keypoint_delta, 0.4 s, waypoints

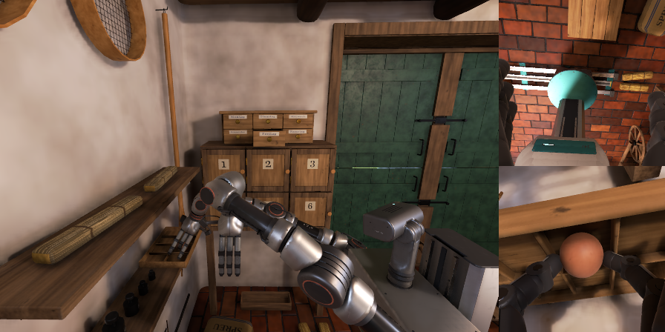R -315 592 927, -45 90 1, -11 -4 -99, 36, tips 0 -28 145, 23 93 137, 0 26 146, -23 93 137. L -60 443 630, 0 100 0, 2 0 100, 126, tips 0 76 145, 23 -74 147, 0 -74 147, -23 -74 147. Base. Camera 633, 0 23 97, 100 1 0

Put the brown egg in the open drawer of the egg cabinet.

R502493500496499486500500515t500503500i500502498m500495499r500502498 L500500500 B500500500
